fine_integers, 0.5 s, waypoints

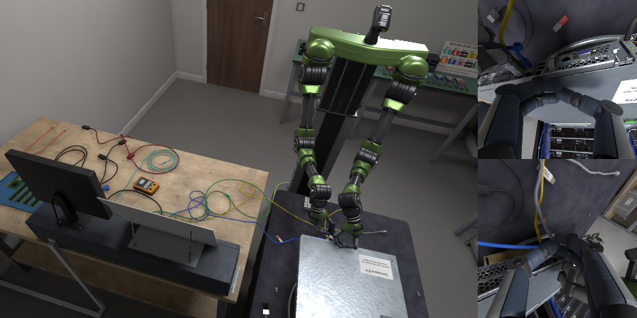R 650 28 930, 15 67 -73, -47 70 54, 0, tips 0 -8 145, 12 4 147, -12 6 147. L 724 81 940, 43 -17 -89, 39 92 1, 0, tips 0 6 127, 12 -2 125, -12 -3 130. Base. Camera 1466 -333 2107, -70 -11 -70, -24 97 8
64994,2810,93049,-5746,26044,9568,0,0,-751,14539,1151,354,14652,-1152,607,14670,72384,8064,93950,5282,26147,-1115,0,0,585,12677,1151,-216,12529,-1152,-264,12986,0,0,0

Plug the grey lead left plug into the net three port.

65160,2668,91553,-7024,24343,7000,0,0,1476,13269,1151,-1342,13704,-1151,-1094,13758,72372,8194,93078,5262,26159,-1103,0,0,701,12755,1152,-615,13052,-1151,-219,12958,-4,-1,0
